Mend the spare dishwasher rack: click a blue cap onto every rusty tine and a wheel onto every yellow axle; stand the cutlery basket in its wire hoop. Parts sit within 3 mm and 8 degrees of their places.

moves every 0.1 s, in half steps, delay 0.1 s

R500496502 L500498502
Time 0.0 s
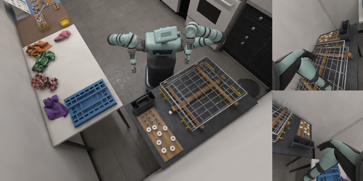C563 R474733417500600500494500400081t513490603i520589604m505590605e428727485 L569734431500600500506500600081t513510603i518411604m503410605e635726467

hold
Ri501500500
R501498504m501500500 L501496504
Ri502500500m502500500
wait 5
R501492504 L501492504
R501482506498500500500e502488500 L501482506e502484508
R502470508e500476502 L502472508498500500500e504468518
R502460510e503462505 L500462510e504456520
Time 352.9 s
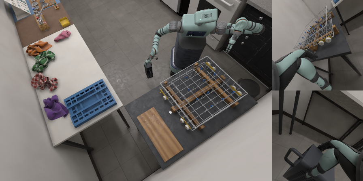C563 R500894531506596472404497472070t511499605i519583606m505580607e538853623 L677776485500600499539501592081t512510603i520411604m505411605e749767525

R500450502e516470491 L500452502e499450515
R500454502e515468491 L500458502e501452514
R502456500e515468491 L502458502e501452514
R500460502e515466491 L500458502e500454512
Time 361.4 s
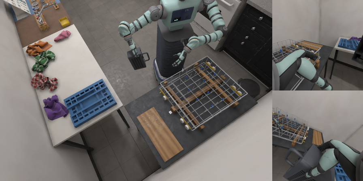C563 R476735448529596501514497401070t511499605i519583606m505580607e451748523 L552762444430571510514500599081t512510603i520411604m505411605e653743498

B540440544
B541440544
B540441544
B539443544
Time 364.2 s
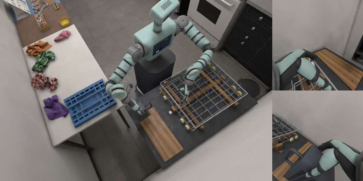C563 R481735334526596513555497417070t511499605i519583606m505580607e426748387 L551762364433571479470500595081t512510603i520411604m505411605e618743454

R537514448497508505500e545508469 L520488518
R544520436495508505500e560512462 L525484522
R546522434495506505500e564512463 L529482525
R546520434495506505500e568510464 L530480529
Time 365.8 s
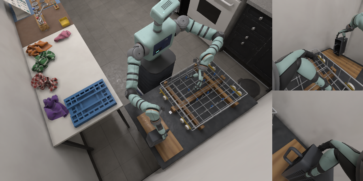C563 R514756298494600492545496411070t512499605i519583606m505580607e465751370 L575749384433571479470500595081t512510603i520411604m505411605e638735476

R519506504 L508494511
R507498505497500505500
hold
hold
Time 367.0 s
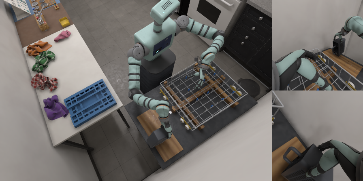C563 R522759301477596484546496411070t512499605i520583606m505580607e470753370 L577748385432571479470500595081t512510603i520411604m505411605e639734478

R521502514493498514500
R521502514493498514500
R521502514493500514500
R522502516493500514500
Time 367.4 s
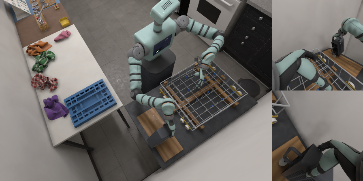C563 R526761303468592479547496412070t512499605i520583606m506580607e474754370 L577748385433571479470500595081t512510603i520411604m505411605e639734478

R524502516493500514500
R521502514493500516500
R521504514493500516500
R521504512493500514500
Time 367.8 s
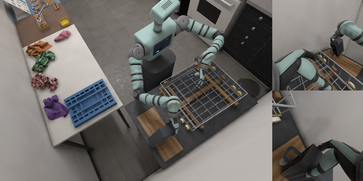C563 R532763306457586474547497412070t512499605i520583606m506580607e480755370 L577748385432571479470500595081t512510603i520411604m505411605e639734478

R519504513492500512500
R515504511494500509500
R510500508497500507500
R503498505499500504500 L498496502
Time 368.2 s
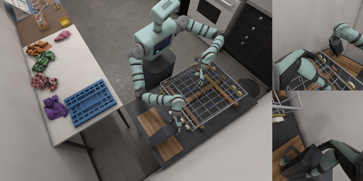C563 R535764307451582470547496412070t512499605i520583606m506580607e483755371 L577748385432571479470500595081t512510603i520411604m505411605e639734478

hold
R499496504
hold
R494486501502500498500 L496494501
R485468499504500491500 L487492494500498500500
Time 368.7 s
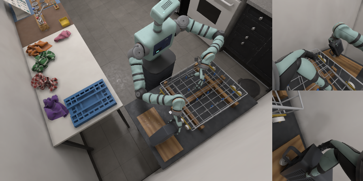C563 R535764308450581470547496412070t512499605i520583606m506580607e483755371 L577748385432571479470500595081t512510603i520411604m505411605e639734478

R479454496506500487500 L477488488
R473448495505502485500 L470484483500496500500
R469446500507502484500 L468482482
R469450510508500480500 L468480482498496500500
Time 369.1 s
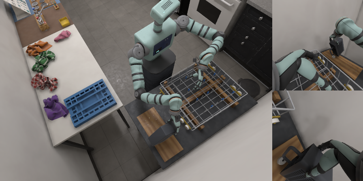C563 R531756306458587474546496412070t512499605i520583606m506580607e481753370 L573746382433571478469500595081t512510603i520411604m505411605e637733474

R471458520511500475500 L468482482
R473468530515502471500 L468482482500496500500
R474474536516502468500e478512504 L470482482
R473478536516500468500 L468482482500498500500
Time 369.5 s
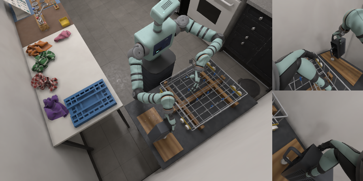C563 R525748310475595482545495411070t512499605i520583606m506580607e477753370 L566743377433571476466500594081t512510603i520411604m505411605e632730467

R473480536516500468500t502532499i498489502 L468482482498496500500
R475480538516502468500 L468482484
R475480540516502468500 L470482483500496500500
R475480538518502466500 L470482483
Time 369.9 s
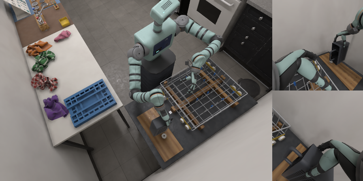C563 R520745318500600494544495410070t512499605i519583606m505580607e471757371 L559740372434571475464500593081t512510603i520411604m505411605e628728460

R475480538518500466500 L468482482498498500500
R475480538518500468500 L468482482498496500500
R475482538518502468500e468516514 L470482483
R475482538518502466500 L470482483500496500500
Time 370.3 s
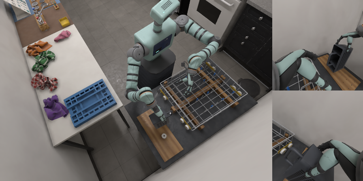C563 R515741326525597507542495409070t512499605i519583606m505580607e462759373 L552737368434571473462500593081t512510603i520411604m505411605e622725454

R475482538516500466500t500532498i500489502 L470482482
R475482538516500466500 L470482482498496500500
R475484538518500466500e480526522 L468482484
R477484539518500466500e484530524 L468482484500498500500
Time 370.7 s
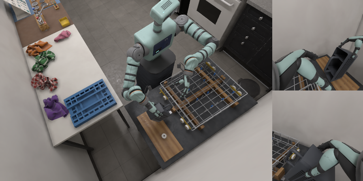C563 R510738333549586517540496408070t511499605i520583606m505580607e455764378 L545733363435571472460500592081t512510603i520411604m505411605e615721448

R479484537518500468500e487530525 L473482485500496500500
R478486535518500468500 L477484488
R483488528513500475500 L484488493
R493492514506500489500 L494494499498498500500
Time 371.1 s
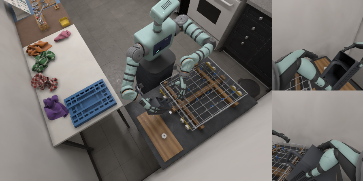C563 R506735341568568527539498408070t510499605i520583606m505580607e451770383 L539730358436571471458500591081t512510603i520411604m505411605e609718444

hold
hold
hold
R499496504500500498500t503531499i498489502 L490512500497500505500
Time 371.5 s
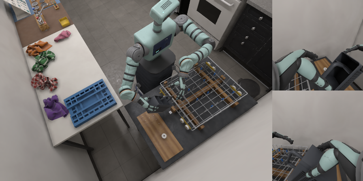C563 R505734343572563529539498408070t510499605i520583606m505580607e451771385 L538730358436570469457500590081t512510603i520411604m505411605e608718444

R499496504 L477528496496500509500
L472536493494500509500
L472538491494500509500
L472536491494500509500
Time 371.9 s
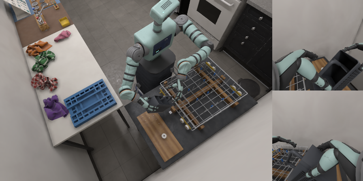C563 R505734343572563529539498408070t510499605i520583606m505580607e451772385 L533737356432566467457501590081t512510603i520411604m505411605e605726442

L472532491495498507500
Rt504532499m501479497 L472526491
L474522491
L474520491
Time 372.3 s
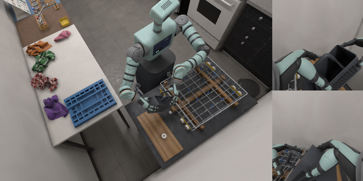C563 R505734343572563529539498408070t511499605i520583606m505580607e451772385 L527744353430562465457501590081t512510603i520411604m505411605e599732440

L478518492
L487508498
hold
L501496504
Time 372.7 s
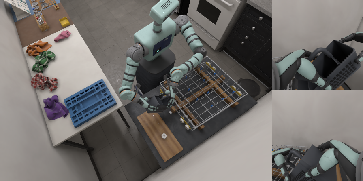C563 R505734342572563529539498408070t512499605i520583606m505580607e451772385 L523747351430562465457501590081t512510603i520411604m505411605e596733439

Lt500498501i500504501m500502500
Lt500495501i500507501m500504500
Lm500504500
Lt500494501i500505500m500504500
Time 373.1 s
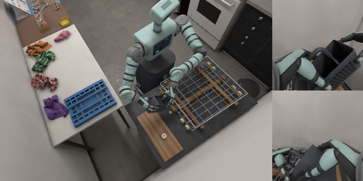C563 R505734343572563529539498408070t512499605i520583606m505580607e451772385 L523747351430562465457501590081t513508604i520415605m505413605e596733439

Lt500494500i500499500m500505500
Lt500499500
Lm501505500
Lt500495501i500505501m500502500
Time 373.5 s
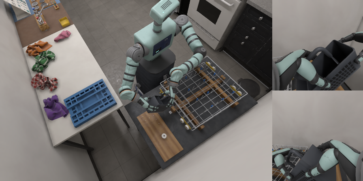C563 R505734343572563529539498408070t512499605i520583606m505580607e451772385 L523747351430562465457501590075t513504604i520416605m505417605e596733439

Lt500483502i500509501m500506500
L501496504t501473501i500513502m500510500
Lt501472500i499513501m500512500
hold
Li499514501m500513499
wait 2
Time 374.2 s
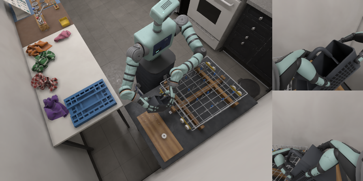C563 R505734343572563529539498408070t512499605i520583606m505580607e451772385 L523747351430562465457501590070t513501605i520418605m505419605e596733439

hold
R501496504502500500500
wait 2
Rt501516501i499494501m501489499
Rt501500500i500499500m500499500
Rt500499500i500501500m500501500
Rt500499500i500502499m500501500
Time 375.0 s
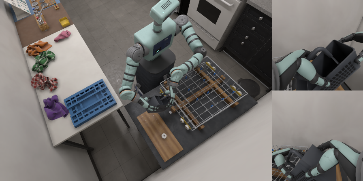C563 R505734343572563529539499408072t512497605i520583606m505581606e451772385 L523747351430562465457501590070t513501605i520418605m505419605e596733439

Rt500499500i500501500m500502500
Rt500498500m500502500
Rt500497499m500504500
Rm500503500
Rt500499500
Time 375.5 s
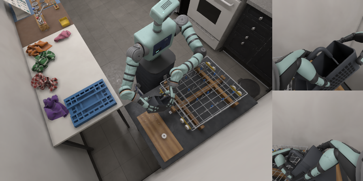C563 R505734343572562529539499408078t511494605i520585606m505584607e451771385 L523747351430562465457501590070t512501605i520418605m505419605e596733439

hold
hold
Lt503474500m499513500
hold
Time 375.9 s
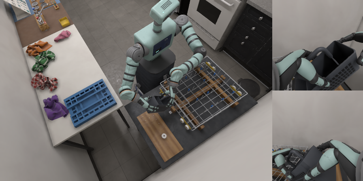C563 R505734343572562530539499408080t511493604i520585606m505586607e451771385 L523747351430562465457501590070t512501605i520418605m505418605e596733439

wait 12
Lt504474500
hold
hold
hold
hold
Ri499499500
hold
hold
Ri500499500
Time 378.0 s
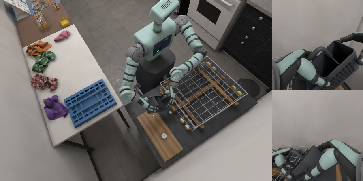C563 R505734343572562530539499408080t511493604i519585605m505586607e451771385 L523747351430562465457501590070t513501605i520418605m505419605e596733439

hold
hold
hold
Ri501500500
hold
Lt502474500
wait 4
Ri500499500
Ri500497500
Ri499496500
Ri499496501
Ri499496501
Ri499494501
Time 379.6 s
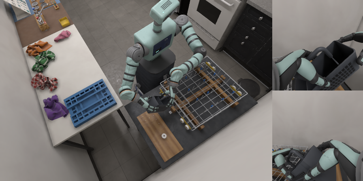C563 R505734343572562530539499408078t511493604i519582606m505586607e451771385 L523747351430562465457501590070t512501605i520418605m505419605e596733439

Ri500493501
Ri500493501
R494490501t501501500i500493501
R481480498i500492501
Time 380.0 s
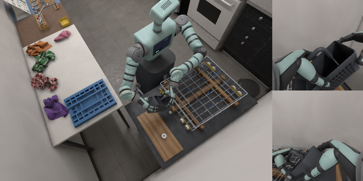C563 R505734342572562530539499408078t511492604i519579606m505586607e451771385 L523747351430562465457502590070t512502605i520419605m505419605e596733439

R470472494i500492501
R463464489498500500500t500502500e481470487
R465464478496500503500t500498500i500505500m500502500e488466482
R475472464495500507500t500497499i501514498m500503499e497460476
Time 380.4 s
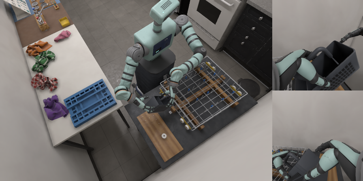C563 R498728339572563529539498408072t512494604i519571607m505586607e446766383 L523747351430562465457501590070t513502605i520419605m504419605e596733439

R491484453493498516500t501507500i501504498m500498498e511460471 L505488505497508496500
R509496443488498523500t501514501i501495499m500491499e528462466 L512474510495520487500
R522508438487498527500t500514500i500491499m500489499e542468465 L517466513494528481500
R527514440485498529500t500512500i500491499m500488500e551472469 L519460515494530481500
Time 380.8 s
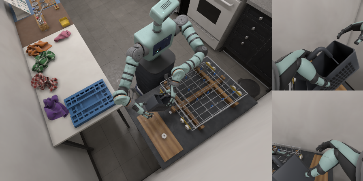C563 R497727327563573526541498409065t513501605i520575606m505582605e448758377 L524745352431566471466506594070t513502605i520419605m504419605e598731440

R528518444483500528500t500504500i500497500m500488500e556480475 L520458516494530481500
R529526449483500528500t500504500i500496500m500495500e559490480 L518460517494530481500
R530540457485498529500i500498500m500495500e560504486 L520462518494530479500
R532552465485498529500t500508500i500496500m500498500 L522464520494530479500
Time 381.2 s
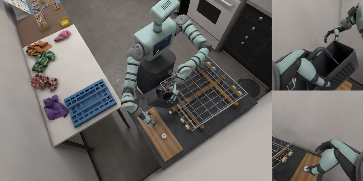C563 R502733314545587519543497410049t513509605i520569605m505571605e459753371 L528737355436575483490513599070t513502605i520419605m504419605e602722441

R534560475485498527500t500501500i500499500 L522468520494530481500t501475500m501512500
R534562485485498527500 L525470524492530481500
R533564491483498528500i500501500 L526476527492530479500
R532564496483498530500e530536517 L528482529494530479500
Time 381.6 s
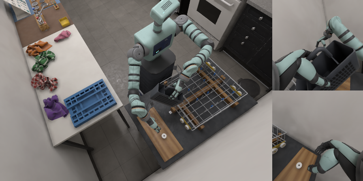C563 R508747308526596510545498411044t513512605i520567605m505569605e468757372 L534731359446584492515518597070t513502605i520419605m505419605e605718442

R530566496485498529500e526532517 L528486529494530479500
R531568494487498527500 L528492529494530479500
R531568494487498527500 L528496529494530481500
R530568496485498527500 L528498529494530481500
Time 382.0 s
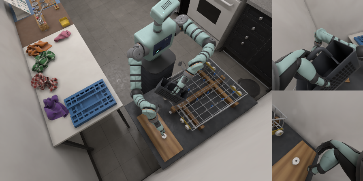C563 R515763306504600500547498412045t513511605i520568605m505569605e473765375 L541730365460591499539518590070t513502605i520419605m505419606e608717444

R530566496485496527500 L528500529496530478500
R531566494487496527500 L527500531496530478500
R529566494487498527500 L527500531494528479500
R526566497485498527500 L527502531494528479500
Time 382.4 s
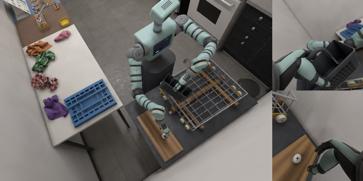C563 R520779304483598490549500413045t513511605i520568605m505569605e475769378 L547731371475597503561514578070t513502605i520419605m505419606e610717445

R520560498488498521500 L527502531494530479500
R512550500494498511500 L527500531494530481500
R506542501 L526500529496530480500
R503536504 L524502530496530478500
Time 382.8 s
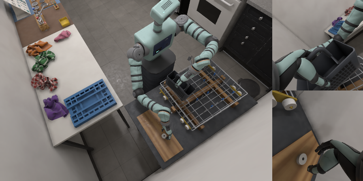C563 R524792302470594483551501414045t513511605i520568605m505569605e476772380 L554732377490600502578507562070t513502605i520419605m506419606e613716447

R501524504 L519500523495522485500
L509498513498510492500
hold
R498496502 L501496504
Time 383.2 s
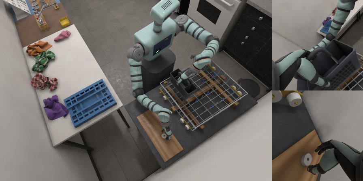C563 R524797302471594483551500414045t513511605i520568605m505569605e476773381 L557733381500600500586500551070t513502605i520419605m506419606e614716448

hold
R499500504
R499508504
R500514502
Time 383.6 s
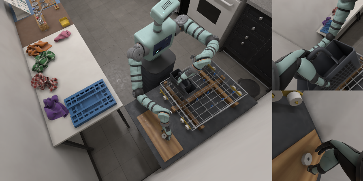C563 R524798302471594483551500414045t513511605i520568605m505569605e476774382 L557733381500600500586500551070t513502605i520419605m506419606e614715448

R500520502
R498522502
R501520504
R501514504t500505500i500495500m500495500
